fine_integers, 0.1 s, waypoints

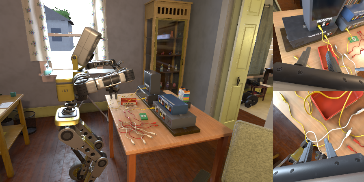R 307 93 896, 14 20 -97, 82 -57 0, 35. L 476 272 1029, 59 -45 -67, -61 -79 -1, 47. Base. Camera 27 -1261 1409, 33 89 -31, 94 -34 2
30699,9346,89603,-26682,-13862,-3376,3455,47557,27229,102852,25129,-8606,11233,4716,0,0,0

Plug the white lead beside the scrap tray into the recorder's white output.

33910,6581,88155,-27112,-10133,-6846,4058,47480,27266,102732,25160,-8614,11186,4716,27,-5,-3
